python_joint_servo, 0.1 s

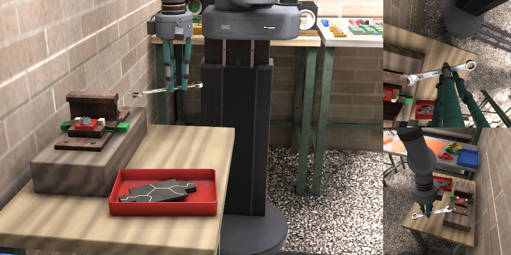R joints -27 85 29 136 -4 18 56, 340 -146 144, 0 1 -100, -88 48 1, 28. Torso joints 803. Base. Camera 1583 81 521, -92 -14 -37, -14 99 -1
arm.servo_j([-0.475, 1.479, 0.502, 2.377, -0.063, 0.319, 0.973])
arm.gripper.move(0.028)
torso.move(0.803)
base.move(0.000, 0.000, 0.000)

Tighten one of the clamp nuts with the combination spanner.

arm.servo_j([-0.356, 1.484, 0.508, 2.350, -0.087, 0.335, 0.611])
arm.gripper.move(0.000)
